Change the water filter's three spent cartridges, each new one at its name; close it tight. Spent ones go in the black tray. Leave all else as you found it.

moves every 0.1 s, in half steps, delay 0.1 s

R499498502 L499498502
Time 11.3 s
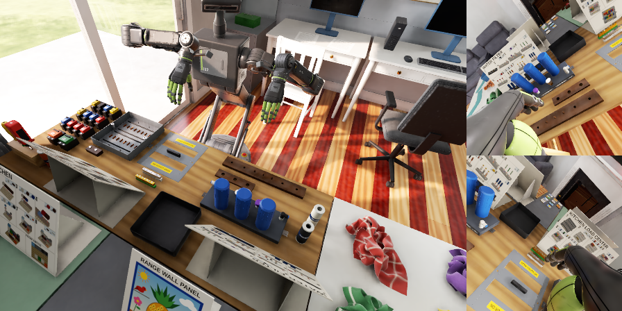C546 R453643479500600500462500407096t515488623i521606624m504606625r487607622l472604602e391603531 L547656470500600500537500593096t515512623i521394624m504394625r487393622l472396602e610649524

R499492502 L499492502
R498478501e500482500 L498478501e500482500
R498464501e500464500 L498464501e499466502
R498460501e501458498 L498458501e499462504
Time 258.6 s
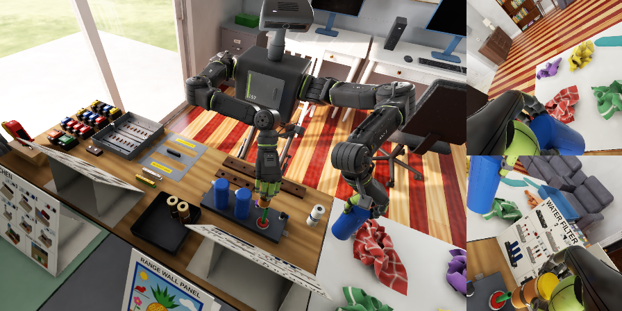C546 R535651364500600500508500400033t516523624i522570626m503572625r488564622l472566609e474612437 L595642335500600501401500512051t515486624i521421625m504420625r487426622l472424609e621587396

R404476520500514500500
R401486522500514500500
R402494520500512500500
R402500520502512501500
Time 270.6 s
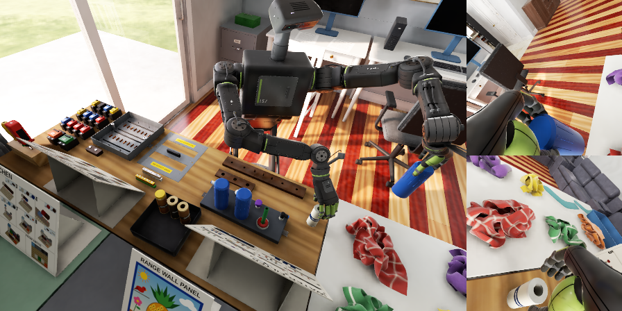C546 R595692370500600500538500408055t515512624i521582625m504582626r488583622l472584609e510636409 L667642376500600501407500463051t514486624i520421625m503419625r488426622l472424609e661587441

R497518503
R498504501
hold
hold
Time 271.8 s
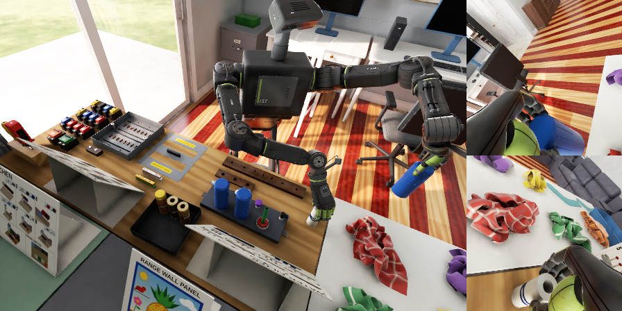C546 R595698370500600500538500407038t515520624i521572625m504572626r488573622l472576609e510639409 L667642376500600501407500463051t514486624i521421625m504419625r488426622l472424609e661587441

Rt500499500i500495500m500500499r500495500l500495500
Rt500507499i500497499m500497499r500494500l500493500
Rt501522495i500491498m500494498l500494500
Rt503535489i499485495m501490497
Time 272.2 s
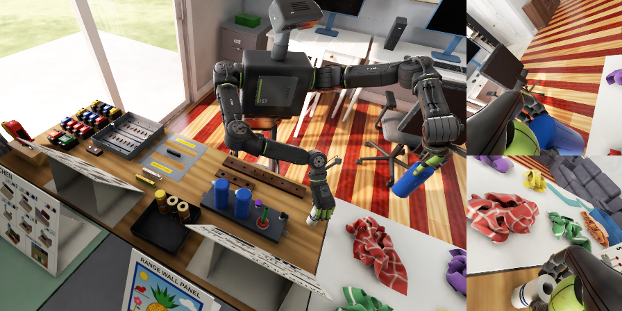C546 R595698370500600500538500407036t515519624i521569625m504570625r488566622l472569609e510639409 L667642376500600501407500463051t514486624i521421625m504419625r488426622l472424609e661587441

R499494502t502527492i499487496m501491497
R499476502i499485496m501489497r500499500l500498500
R498452501
R498428501r500499500
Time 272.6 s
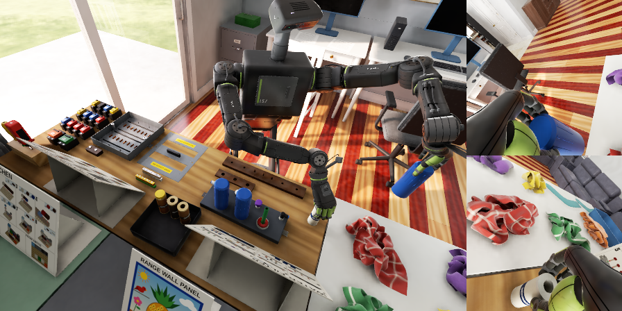C546 R595694370500600500538500407033t516523624i521570625m504571626r488564622l472566609e510638409 L667642376500600501407500463051t514486624i521421625m504419625r488426622l472424609e661587441

R499412502500498500500i499484496m500488496
R505404505500492500500
R512402509500486500500
R520404511500482500500e515460500 Lt504461488
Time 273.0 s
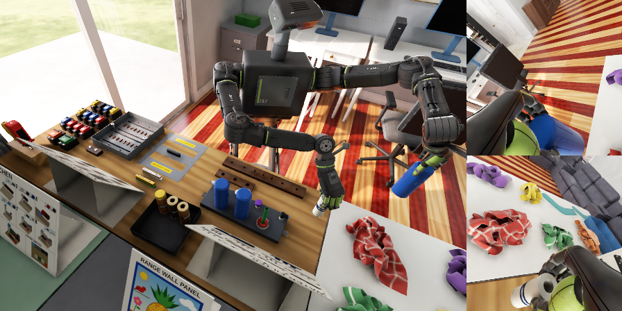C546 R596676371500600500542500409033t516523624i521570626m503571626r488563622l472565609e509628408 L667642376500600501407500463051t514486624i521421625m504419625r488426622l472424609e661587441

R525406515500482500500e518448503 Le499502498
R527410515501484498500e521436506
R527416515501484498500e520434509
R523434514500486500500e520446511
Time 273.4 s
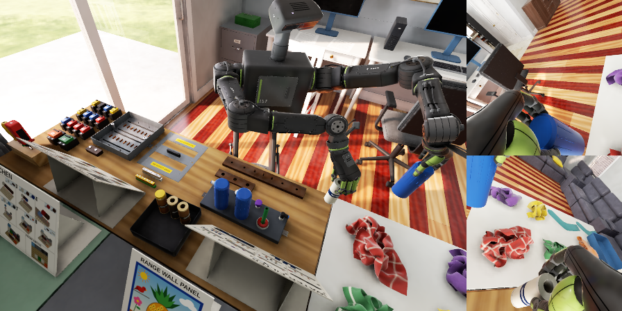C546 R603654374500600500555500416033t516523624i521570626m503571626r488563622l472565609e513612409 L667642376500600501407500463051t515486624i521421625m504419625r488426621l472424609e661587441

R518452511500490500500e522462510
R507474506e513484506
hold
hold
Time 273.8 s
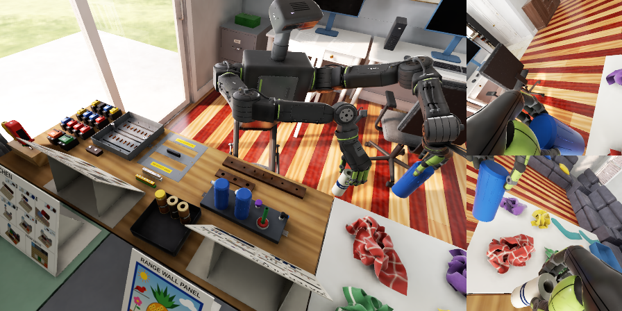C546 R605648375500600500558500419033t516523624i521570626m503571626r488563622l472565609e515607410 L667642376500600501407500463051t516486624i521421625m504419625r488426621l472424609e661587441

hold
B500500492
B500500479
Rt500525493 B500500464
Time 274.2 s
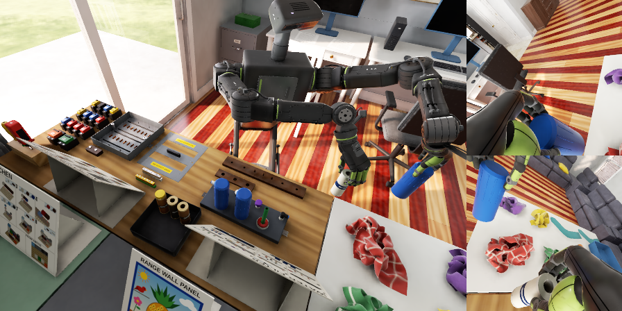C546 R603648374500600500557500418033t516523624i521570626m503571626r488563622l472565609e514607410 L665642374500600501406500465051t516486624i521421625m504419625r488426621l472424609e660587440

B501499451
B501499440
Lt501461488 B501499433
R499496504 L497496503 B500499429
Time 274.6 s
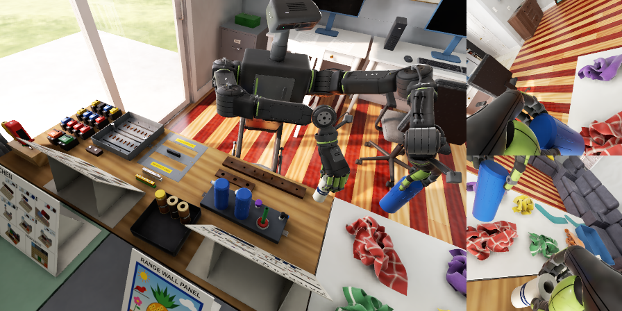C546 R583648367500600500543500410033t515523624i521570625m503571626r488563622l472565609e502607416 L644642357500600501402500480051t516486624i521421625m504419625r488426621l472424609e651587425

B500499429
B501499433
B501499440
B500499450
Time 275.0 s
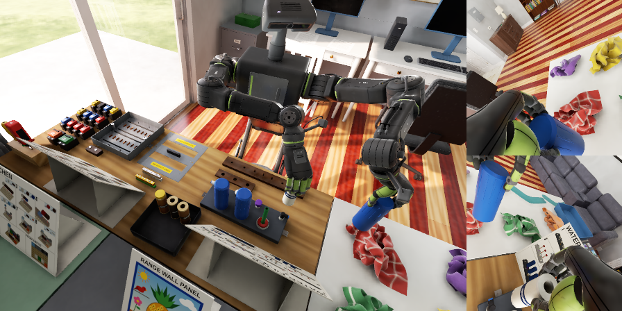C546 R552648363500600500521500402033t514523624i521569625m503571626r488563622l472565609e483607431 L609642340500600501400500503051t515486624i521421625m504419625r488426621l472424609e629587402

B500500462
B500500476
hold
hold
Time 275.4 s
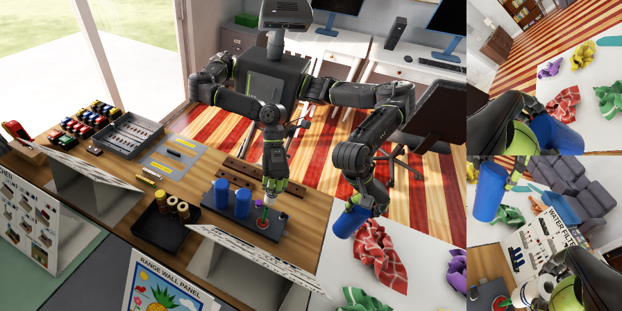C546 R541648363500600500513500401033t514523624i521569625m503571626r488563622l472565609e478607436 L596642335500600501401500511051t515486624i521421626m504419625r488426621l472424609e621587396

hold
hold
hold
R497522503498500501500
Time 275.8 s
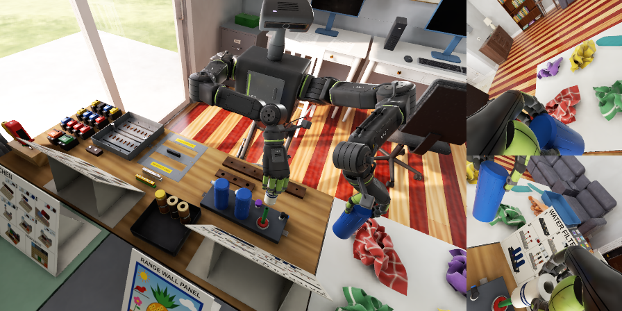C546 R542648363500600500513500401033t514523624i521569625m503571626r488563622l472565609e478607436 L596642336500600501401500511051t515486624i521421626m504419625r488426621l472424609e621587396

R497546505495500503500
R497556503
R499552504
R499538504t503525493m501488496
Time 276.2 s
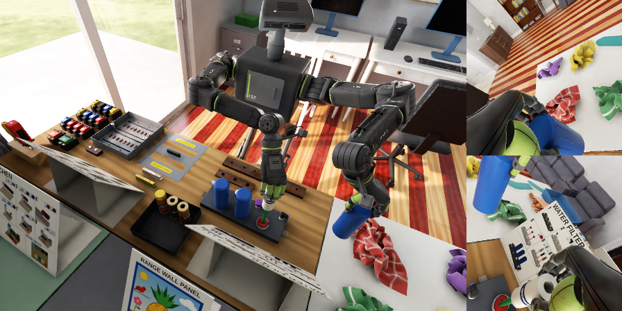C546 R541659363499600498513498401033t514523624i521569625m503571626r488563622l472565609e477612436 L596642336500600501401500511051t515486624i521421626m504419625r488426621l472424609e621587396

R499524504
R499516504
R499514504
hold
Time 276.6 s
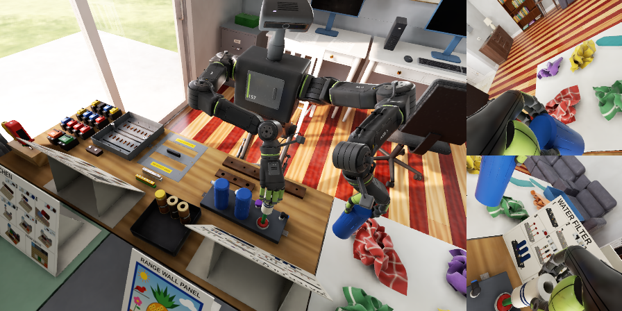C546 R541664364499600498513498401033t516522624i521569625m503570626r488563622l472565609e476614436 L596642336500600501401500511051t515486624i521421626m504419625r488426621l472424609e621587396

R499500502
hold
hold
R499522504
R499550504
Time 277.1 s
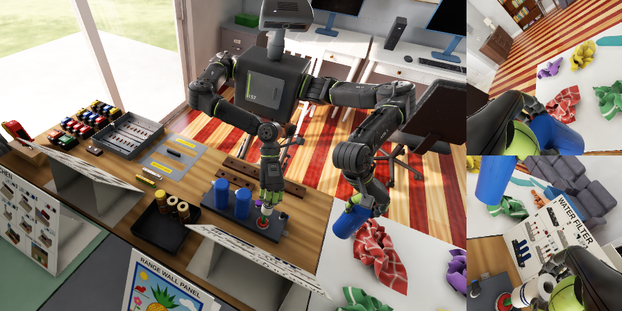C546 R541665363499600498513498401033t516522624i521569625m503570626r488563622l472565609e476615436 L596642336500600501401500511051t515486624i521421626m504419625r488426621l472424609e621587396

R499572504e503564497 Le497502497
R499580504e507576498
R499570504e505568503
R501550504e507554504
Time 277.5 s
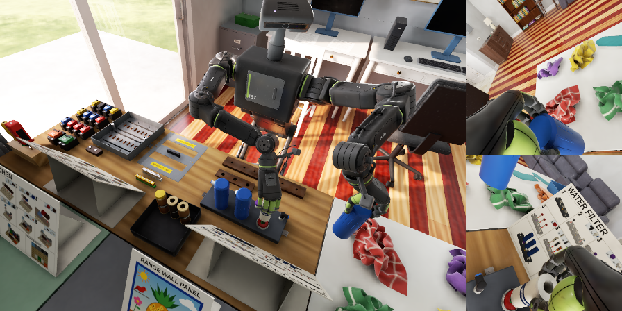C546 R541681363499600498513499401033t516522624i521569625m503570626r488563622l472565609e477630436 L596642336500600501401500511051t515486624i521421625m504419625r488426621l472424609e621587396

R501532504t501525493e505534503 L501496504
R499520504
R499508504499500502500
Rt501529491i499483495m501488496
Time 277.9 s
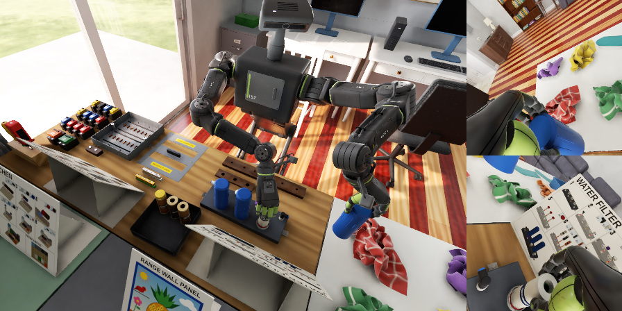C546 R541687364499600498514498401033t516522624i521569625m503570626r488563622l472565609e477634436 L597642336500600501401500511051t515486624i521421626m504419625r488426621l472424609e621587396

Rt502532489i499481494m501487496
Rt502536487i499479493m501486495
R499498502500500500500
hold
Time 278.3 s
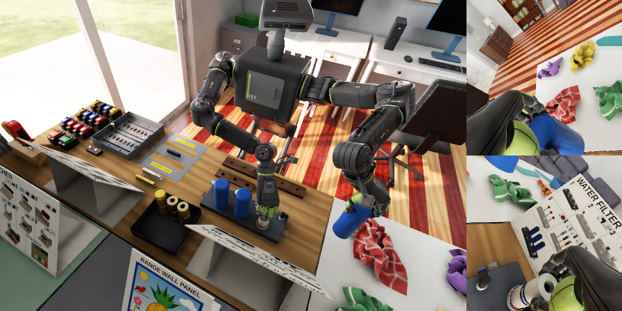C546 R541687364498600498514498401032t515523624i520569625m503570626r488563622l472565609e477634436 L596642336500600501401500511051t515486624i521421626m504419625r488426621l472424609e621587396

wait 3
R499496502
hold
hold
R499498504
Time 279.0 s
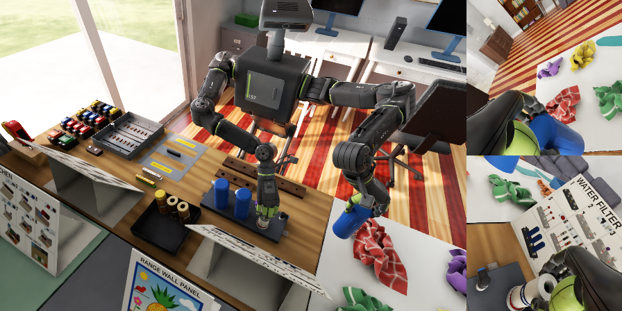C546 R542687363498600498514498401032t515523624i520569625m503570626r488563622l472565609e478634436 L596642336500600501401500511051t515486624i521421626m504419625r488426621l472424609e621587396

Rt502527491i500484495m501489496
R497502503t500510498i500494499m500496499
R497506505500498500500t500499500i500501500m500501500r500501500l500501500
R497506505t500497500i499503500m500503500r500504500l500504500
Rt500495500i499505500m500505500r500506500l500506500
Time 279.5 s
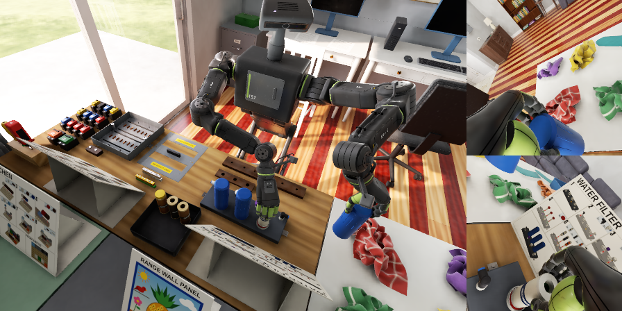C546 R541687364498600498514498401036t515521624i521571626m503572626r488564622l472566609e477634436 L597642336500600501401500511051t515486624i521421626m504419625r488426621l472424609e621587396

R498500501500498500500t500489500i500511500m500511500r500517500l500515500
Rt500492500m501508499l500515500
R499496504500498500500t500496500i501505500m501504499l501510500
R499492504
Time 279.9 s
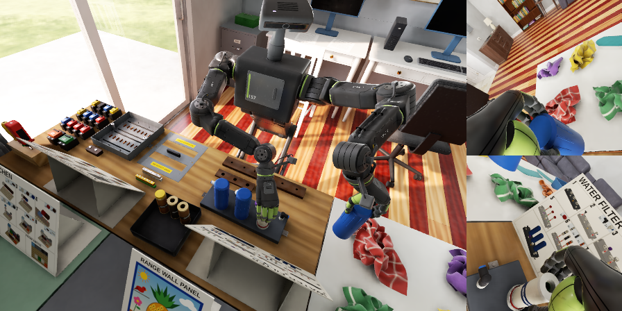C546 R541688364498600498516498401054t515512624i520581626m504582625r488580622l472581610e477634436 L596642336500600501401500511051t515486624i521421626m504419625r488426621l472424609e621587396

R499474502502502499500m500499500
R498454501503506497500i500499500 Lt501461489m501514496r500503500
R486436505503508497500
R471426507501510498500
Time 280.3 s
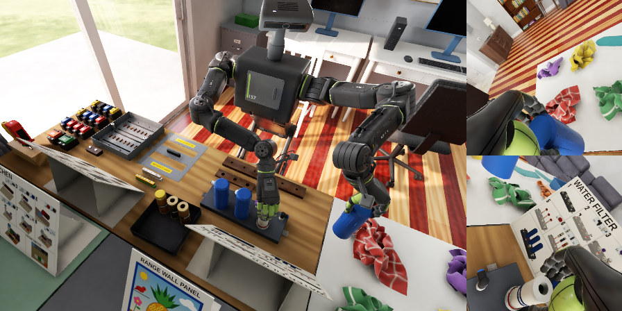C546 R541682364500600500513500401053t515513624i521581626m504581625r488581622l473582610e477631436 L597642336500600501401500511051t514486624i521421625m504419625r487426622l472424609e621587396

R445434512500510500500
R421450516500512500500
R404466518500514500500
R402478518500514500500
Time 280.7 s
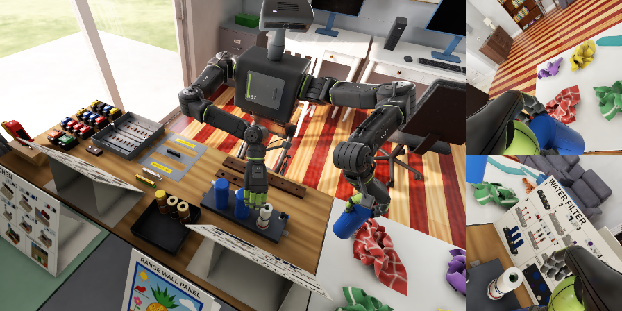C546 R527669366500600499504499400053t515513624i521580626m504581625r488581622l473582610e467624438 L596642336500600501401500511051t514486624i521421625m504419625r487426622l472424609e621587396

R402488518502512501500e439504534
R402492520502512501500 Lt503461489i499522495
R402498520500514500500
R402502520500514500500
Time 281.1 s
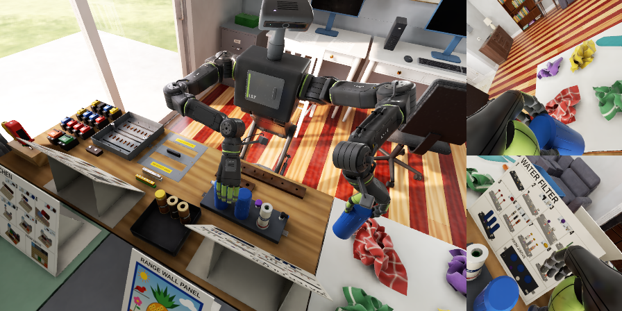C546 R506667369500600500494500400053t515513624i521580626m504581625r488581622l473582610e452623446 L596642336500600501401500511051t514486624i521421625m504419625r487426622l472424609e622587396

R400506519500514500500
R400508519500512500500
R402510520501512502500
R402512520501514502500
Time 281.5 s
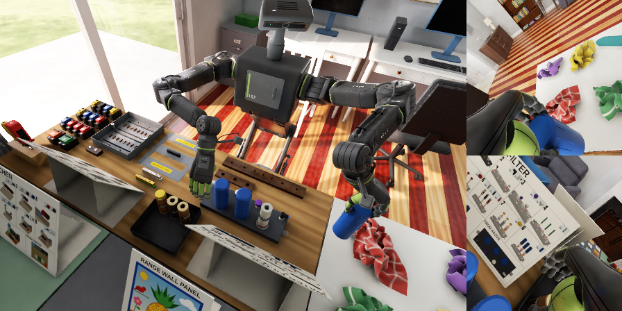C546 R484669373500600500484500401053t515513624i521580626m504581625r488581622l473582610e440624457 L596642336500600501401500511051t514486624i521421625m504419625r487426622l472424609e622587396

R402514520500514500500 Lt504461488
R402516520500514500500
R404520520500512500500
R404522518500512500500
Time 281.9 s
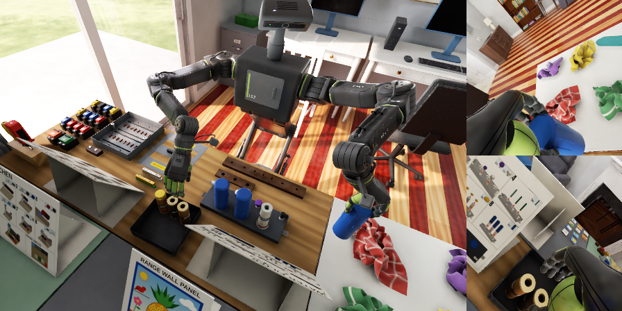C546 R462672376500600500474500403053t515513624i521580626m504581625r488581622l473582610e432626467 L596642336500600501401500511051t514486624i521421625m504419625r487426622l472424609e622587396

R409524517500514500500
R417526517500512500500
R436528514499510502500
R458524510499506502500
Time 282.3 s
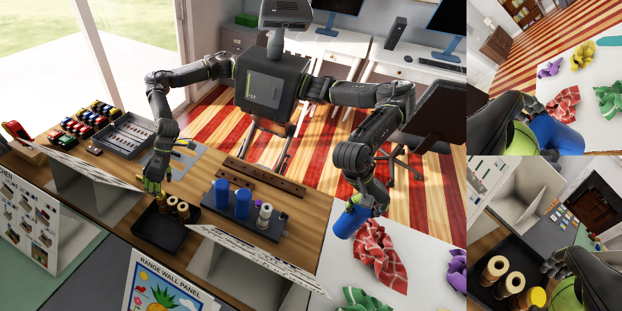C546 R443678379500600500465500406053t515513624i521580626m504581625r488581622l473582610e427628475 L596642336500600501401500511051t514486624i521421625m504419625r487426622l472424609e622587396

R480514507500504500500
hold
hold
hold
hold
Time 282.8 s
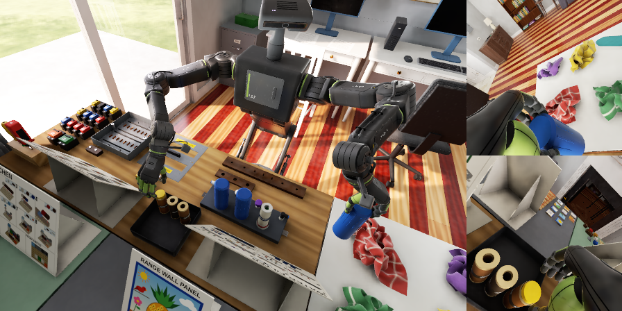C546 R439681380500600500463500407053t515513624i521580626m504581625r488581622l473582610e426630477 L596642336500600501401500511051t514486624i521421625m504419625r487426622l472424609e622587396

hold
hold
R502498501
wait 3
R499518504t500499500i500501500m500501500r500501500l500502500 Le494510500
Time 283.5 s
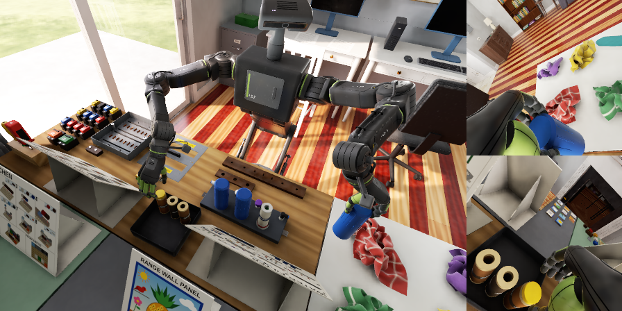C546 R440681380500600500463500407053t515513624i521580626m504581625r488581622l473582610e426630476 L596642336500600501401500511051t514486624i521421625m504419625r487426622l472424609e622587396

R499538504
R498544506
R499532502i500501500
R499522502
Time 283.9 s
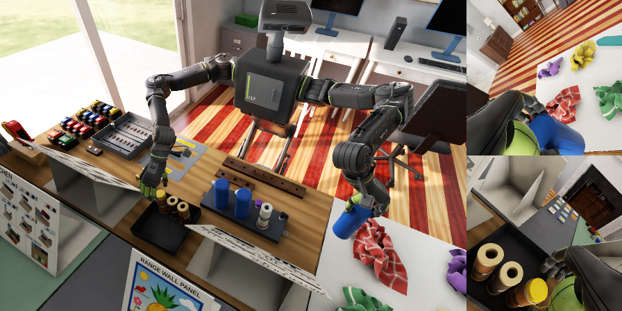C546 R439688380500600500463500407054t514512624i521581626m504581625r488582622l473584610e427634477 L596642336500600501401500511051t515486624i521421625m504419625r487426622l472424609e621588397

R499506502
hold
hold
Rt501506500i500494500m500494500r500494500l500496500 Lt504461489
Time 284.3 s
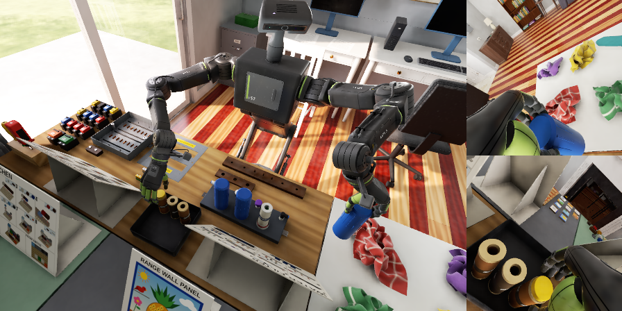C546 R439691380500600500463500407055t514512624i521582626m504581625r488582622l473584610e427635477 L596642336500600501401500511051t515486624i521421625m504419625r487426622l472424609e621588397

Rt501503500i500499500m500499500l500494500
Rt501510500i500495500m500498500r500494500l500494500
Rt500504500i500494500m500495500r500495500l500494500 Lr501502500
Rt500504500i500495500m500495500r500495500l500497500
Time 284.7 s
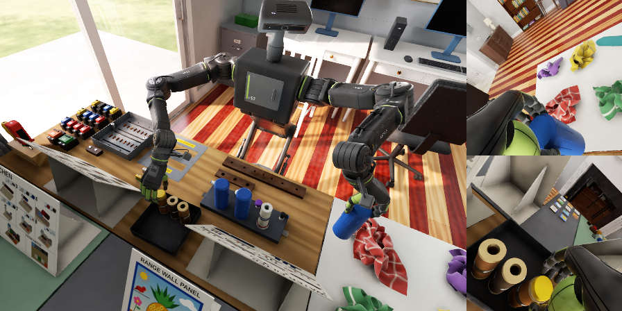C546 R439691380500600500463500407045t515518624i521578626m504579625r488576622l473578610e427635477 L596642336500600501401500511051t516486624i521421625m504419625r487426622l472424609e621588397

Rt500503500i500494500m500495500r500495500l500497500
Ri500496500m500495500l500497500
Rt500503500
Rt500506499i500496499m500499500r500497500l500495500
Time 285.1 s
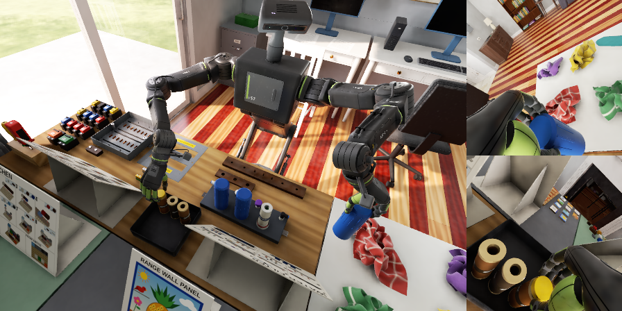C546 R439691380500600500463500407036t515521624i521572626m504572625r488571622l473574610e427635477 L596642336500600501401500511051t516486624i521421625m504419625r488426622l472424609e621588397

hold
R499494502t500508499i500495499m500499500r500495500l500495500
R501474502498498499500t500506499m500497499
R506450502t500506499i500495499
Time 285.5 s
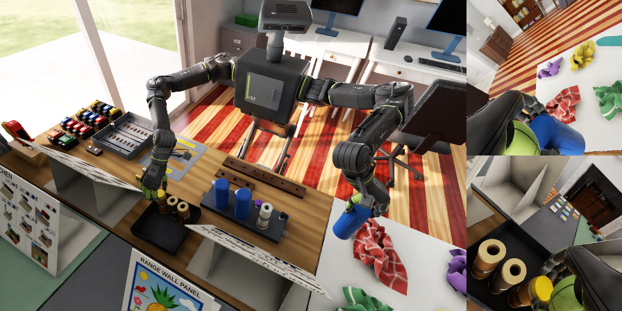C546 R439690380500600500463500407033t515524624i521570625m504572625r488567622l473569610e427635477 L596642336500600501401500511051t516486624i521421625m504419625r488426622l472424609e621588397

R528438497500494500500t501505499m500497499l500499499
R553438493500490500500
R577446489500488500500
R592454487500486500500
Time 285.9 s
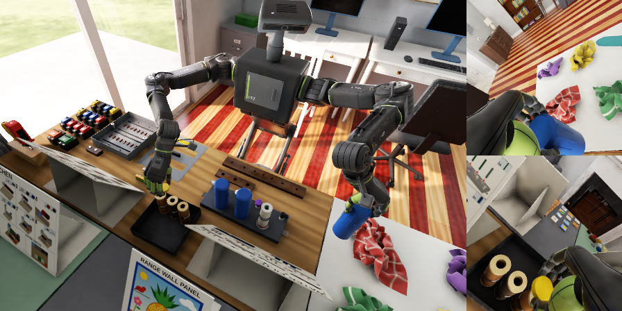C546 R448678379500600499468499405032t515523624i521570625m504571625r488565622l473567609e427630475 L596642336500600501401500511051t516486624i521421625m504419625r488426622l472424609e621588397

R599462485500486500500
R601470485500486500500
R604474484500484500500
R603478486500486500500
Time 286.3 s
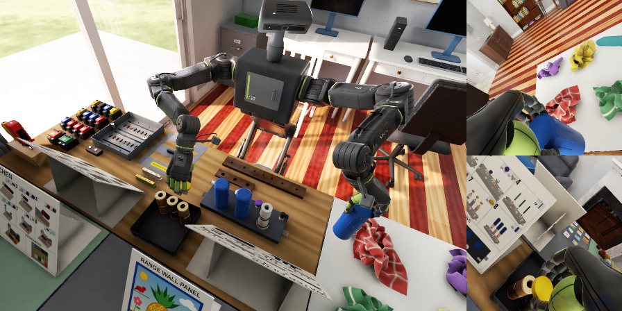C546 R470670375500600500479500402032t516523624i521570625m504571625r488565622l473567609e432626466 L596642336500600501401500511051t516486624i521421625m504419625r488426622l472424609e621588397

R603480486499486498500
R603482486499486498500
R601484485500486500500 Lt502461489
R603486486500486500500
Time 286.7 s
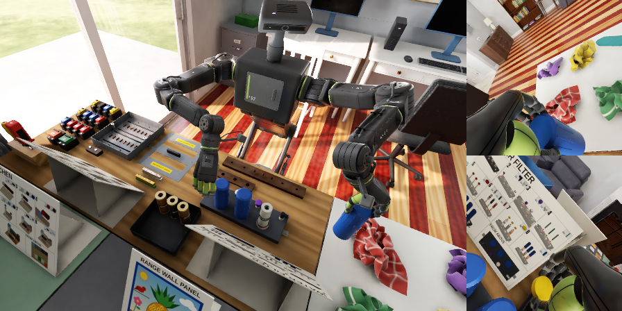C546 R493667372500600499490499401032t516523624i521570625m504571625r488565622l473567609e441624455 L596642336500600501401500511051t516486624i521421625m504419625r488426622l472424609e621588397

R603488486500486500500
R603490486498486499500
R603494486498486499500
R603496486498486499500
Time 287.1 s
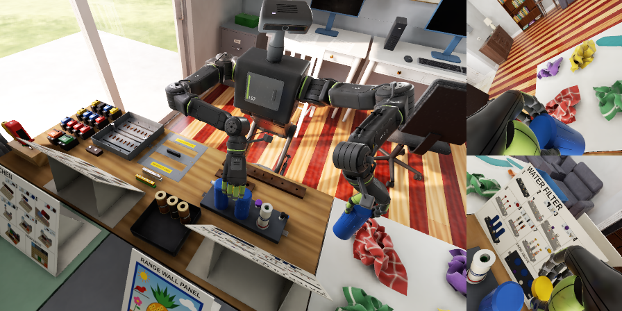C546 R515665368500600500500500400032t516523624i521570625m504571625r488565622l473567609e455622445 L597642336500600501401500511051t515486624i521421625m504419625r488426622l472424609e621588397

R601498487500486500500
R592502487500486500500
R573510490498488499500
R549514496499492498500
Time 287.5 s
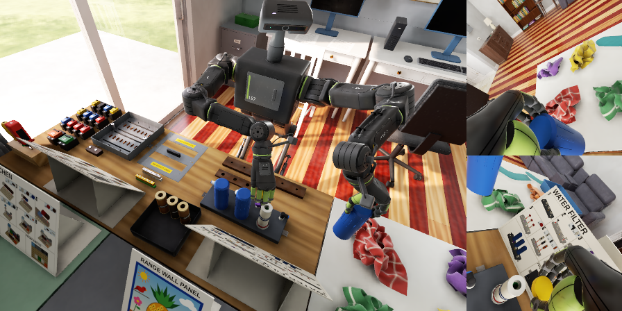C546 R537666365499600500511500401032t516523624i521570625m504571625r488565622l473567609e471622437 L597642336500600501401500511051t515486624i521421625m504419625r488426622l472424609e621588397

R523508500t500506499
hold
hold
hold
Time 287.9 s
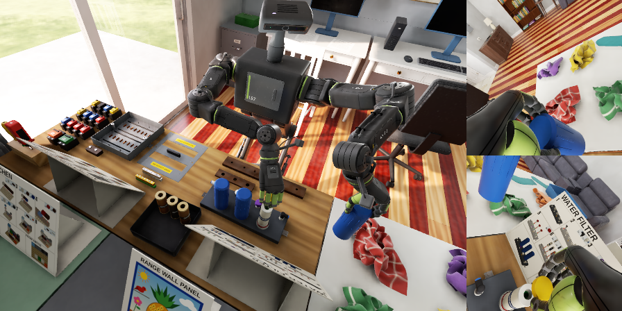C546 R542667364500600500513500401032t515523624i521570625m504571625r488565622l473567609e476623435 L596642336500600501401500511051t515486624i521421625m504419625r488426622l472424609e621588397

hold
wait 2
R497498503
hold
hold
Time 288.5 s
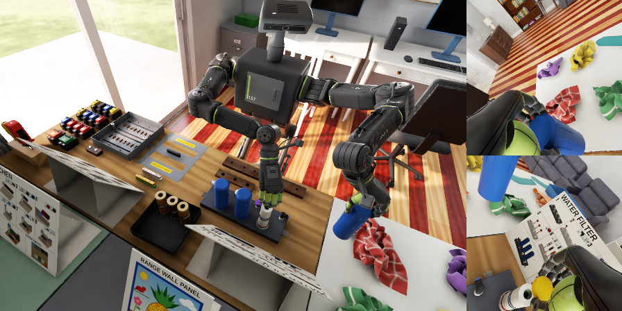C546 R541668364500600500513500401032t515523624i521570625m504571625r488565622l473567609e476623436 L596642336500600501401500511051t515486624i521421625m504419625r488426622l472424609e621588397

R499498504
hold
R499510502499500502500 Lt501461489m500514497r500502499
R498528501
R498542501
R497546503 Lr501504499
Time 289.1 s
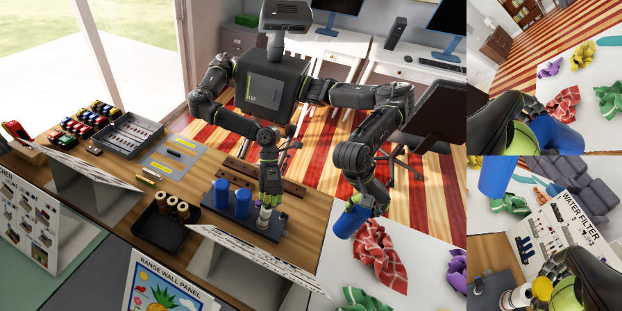C546 R541671364499600499514500401032t515523624i521570625m504571625r488565622l473567609e476624435 L597642336500600501401500511051t514486624i521421625m503419625r488426622l472424609e621588397

R497540503500500500500
R499526504
R499518502
R499512502
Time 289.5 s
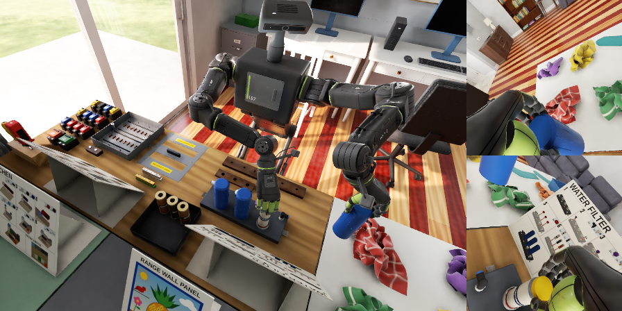C546 R541680364499600500513500401032t515523624i521570625m504571625r488565622l473567609e476629436 L596642336500600501401500511051t514486624i521421625m503419625r488426622l472424609e621588397

R499508504
R499504504
R499502504
Rt501508499i499496500
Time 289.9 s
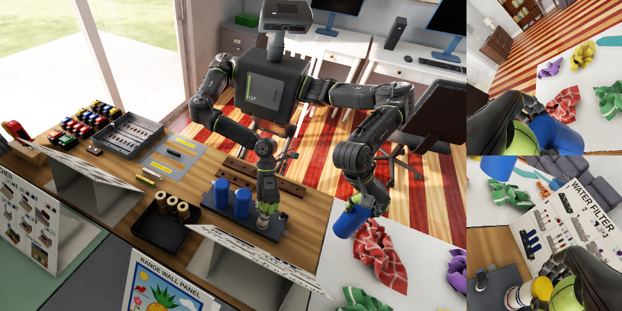C546 R541682364500600499513499401032t515523624i521569625m504571625r488565622l473567609e476630436 L596642336500600501401500511051t514486624i521421625m503419625r488426622l472424609e621588397

hold
Rt501504500i500498500m500499500
Rt500499500i500500499m500499500
R499500504502498501500t500497500i501502500m500502500r500502500l500502500
